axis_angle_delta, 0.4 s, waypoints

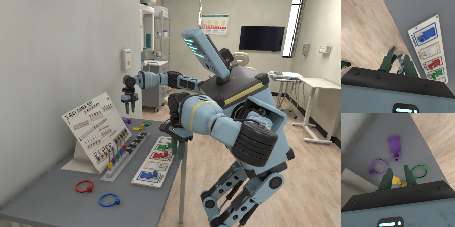R 587 -436 89, -1 1 -100, -74 -68 0, 32. L 376 280 161, 1 1 -100, 48 -88 0, 32. Base. Camera 512 1057 605, -13 -93 -33, -99 12 3

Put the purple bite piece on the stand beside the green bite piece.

right position: 1.5 -0.3 -3.4; rotation: -0.05 -0.14 -0.99 5.7
left position: 0.4 10.0 1.3; rotation: 0.00 0.01 -1.00 29.2
base: 0.0 0.0 0.0
